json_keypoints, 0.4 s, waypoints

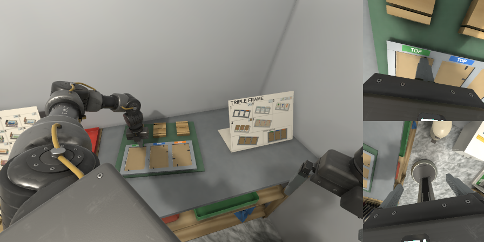R 379 -74 409, 0 0 -100, 0 -100 0, 110. L 387 615 43, 1 0 -100, 73 -68 0, 0. Head 42 41. Camera 112 55 733, 56 50 -66, 67 -74 0
{"right": {"points": [378.8, -74.3, 528.8, 378.8, -9.1, 408.9, 378.8, -139.1, 408.7]}, "left": {"points": [386.6, 615.0, 163.1, 394.6, 608.5, 43.1, 380.0, 622.1, 43.1]}, "head": [0.732, 0.719]}

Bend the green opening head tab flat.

{"right": {"points": [379.6, -72.8, 528.7, 379.5, -7.8, 408.7, 379.5, -137.8, 408.6]}, "left": {"points": [381.2, 601.6, 157.3, 388.5, 594.8, 37.3, 373.8, 608.4, 37.3]}}
